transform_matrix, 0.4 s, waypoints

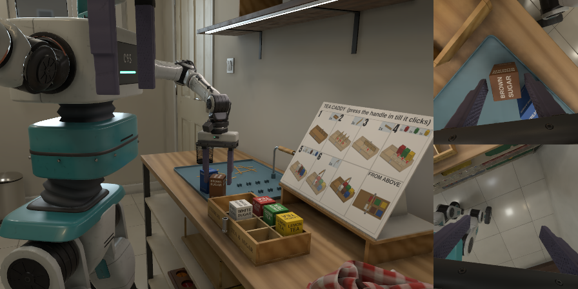R 288 -359 416, 0 0 -100, 0 -100 0, 128. L 335 293 71, 0 0 -100, -99 15 0, 68. Base. Camera 454 -798 432, -11 97 -21, 99 11 1
right matrix: 1.000 0.000 0.000 0.288 0.000 -1.000 0.000 -0.359 0.000 0.000 -1.000 0.416; gripper: 0.128
left matrix: -0.146 -0.989 0.000 0.335 -0.989 0.146 0.001 0.293 -0.001 0.000 -1.000 0.071; gripper: 0.068
base: 0.000 0.000 0.000

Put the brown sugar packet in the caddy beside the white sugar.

right matrix: 1.000 0.000 0.000 0.288 0.000 -1.000 0.000 -0.359 0.000 0.000 -1.000 0.417
left matrix: -0.147 -0.989 0.001 0.334 -0.989 0.147 0.000 0.292 0.000 -0.001 -1.000 0.071; gripper: 0.044
